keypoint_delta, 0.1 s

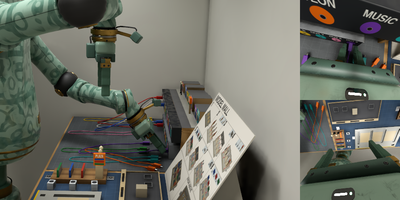R -115 240 1171, 0 100 0, 18 0 -98, 110. L 57 507 1467, 64 77 2, 2 1 -100, 22. Base. Camera 539, 1 23 97, 100 -3 0

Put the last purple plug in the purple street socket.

R500500500 L496496500 B500500500
